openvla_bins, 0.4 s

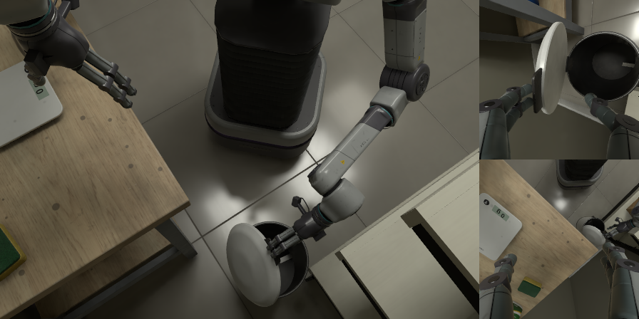R -248 -115 617, 0 35 94, 98 19 -7, 126, tips 0 -75 146, 12 74 147, -12 74 147. L 122 236 1070, -54 60 59, 69 -8 72, 78, tips 0 48 146, 12 -47 147, -12 -47 147. Camera 1654, 0 -35 -94

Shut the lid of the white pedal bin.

128 128 128 128 128 128 255 128 128 128 128 128 128 128 128 128 162 129 177 122 126 125 159 128 128 128 128 128 128 128 128 128
